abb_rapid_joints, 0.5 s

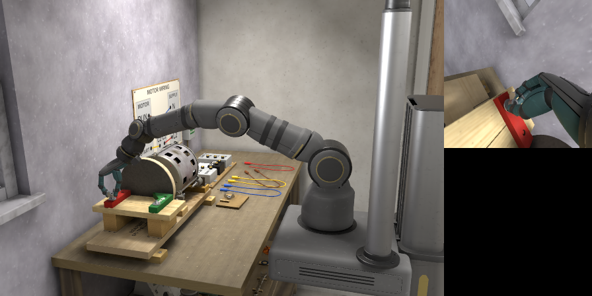R joints -6 57 -20 53 42 41 -44, 696 2 158, 1 -4 -100, 95 31 -1, 8, tips 13 30 104, 18 51 104, 4 50 105. Torso joints 577. Base. Camera -3 1042 612, 30 -92 -26, -95 -31 -2
MoveAbsJ [-6.0,57.3,-20.4,53.4,41.8,40.6,-44.0], vmax, fine, tool0;
g_MoveTo 8.0;
Set_thumb [12.8,30.0,104.3];
Set_index [17.9,51.5,104.4];
Set_middle [3.7,49.8,105.1];
Set_torso [576.7];
Set_base [0.0,0.0,0.0];

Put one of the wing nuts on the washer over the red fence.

MoveAbsJ [-8.1,57.2,-22.7,54.7,41.1,38.5,-38.7], vmax, fine, tool0;
g_MoveTo 0.0;
Set_thumb [13.7,45.8,97.9];
Set_index [17.4,43.8,101.6];
Set_middle [3.5,42.0,101.6];
Set_base [0.0,0.2,0.0];
